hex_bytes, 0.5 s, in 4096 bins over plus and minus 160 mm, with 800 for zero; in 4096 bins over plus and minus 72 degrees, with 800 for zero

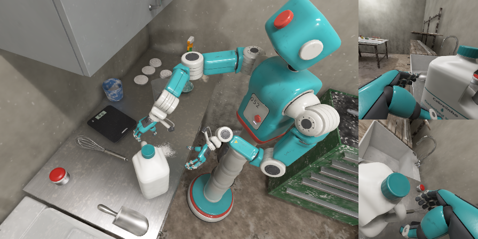R -77 576 363, 0 100 0, -91 0 -42, 44, tips 10 4 82, 14 58 83, 3 58 83, -8 58 81, -18 59 72. L 76 651 328, -86 50 8, 10 0 100, 63, tips 10 8 81, 14 -69 82, 3 -70 83, -8 -70 80, -19 -69 68. Camera 1748, 5 79 61, 100 -7 0

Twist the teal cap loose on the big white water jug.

7F489E99A7FC7FE7F14C88008008008008008008008008008008008008008008008007FC801800800800000800800800800800800800800800800800800800800800
